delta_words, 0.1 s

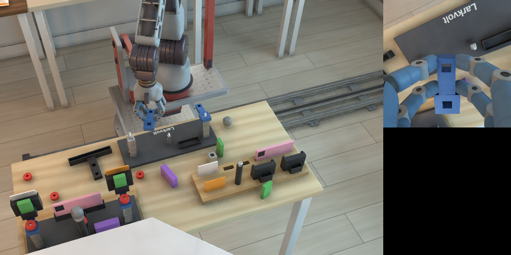R -142 1130 1091, 0 100 1, 100 0 -4, 16, tips 18 -17 146, 18 16 146, -18 15 146, -18 -17 146. Base. Camera 1311, 0 74 67, 100 0 0

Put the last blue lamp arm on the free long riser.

R left 60 down 4 near 1 ccw 16 tipleft 1 close 15t500513495i500481492m500481492r500519492 B500500500
